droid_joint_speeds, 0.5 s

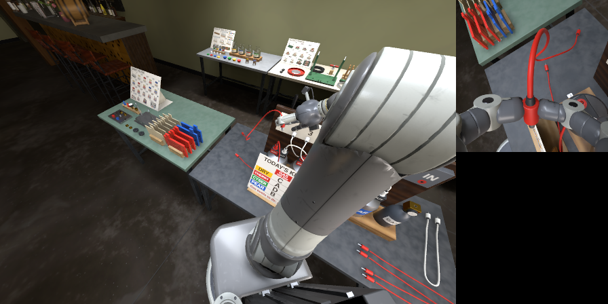R joints 37 5 -12 114 25 81 -14, 498 -203 1217, 53 43 -73, 28 -90 -33, 11, tips 0 -19 157, 30 95 176, 0 15 160, -30 94 176. Torso joints 804. Base. Camera 15 141 1668, 62 -12 -77, -19 -98 0

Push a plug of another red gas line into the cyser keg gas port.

[0.36, -0.13, -0.37, 0.56, 0.79, -0.14, -0.88, 1.00, 0.000, -0.002, 0.002, 0.000, -0.001, 0.002, 0.000, 0.004, 0.005, 0.000, -0.002, 0.002, 0.000, 0.000, 0.000, 0.000]
